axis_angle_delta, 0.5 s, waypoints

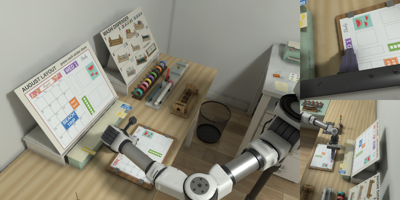R 778 -106 31, -19 -61 -77, -95 30 -1, 0. Camera 645 632 908, 6 -76 -65, -99 -14 7

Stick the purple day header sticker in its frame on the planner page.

position: -1.1 -3.3 0.4; rotation: 0.88 0.47 0.09 0.3
